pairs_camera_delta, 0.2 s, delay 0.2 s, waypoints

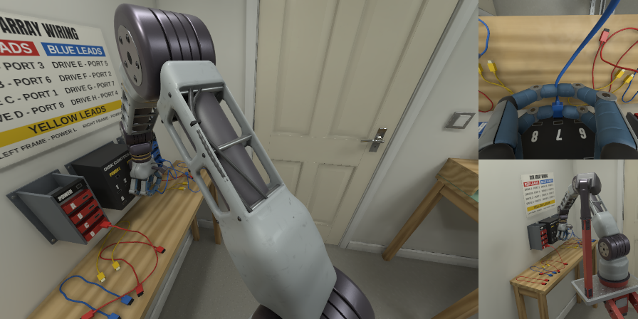R -351 129 665, -8 87 48, -16 46 -87, 0, tips 18 -6 129, 18 4 129, -18 13 129, -18 -15 130. Base. Camera 1414, 0 -86 -51

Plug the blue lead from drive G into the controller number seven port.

position x=-9 y=+0 z=+1 thumb thumb_x=+0 thumb_y=+15 thumb_z=-11 index index_x=+0 index_y=-23 index_z=-19 middle middle_x=+0 middle_y=-24 middle_z=-17 ring ring_x=+0 ring_y=+27 ring_z=-19 | base forward=+0 left=+0 turn_left=-0.1
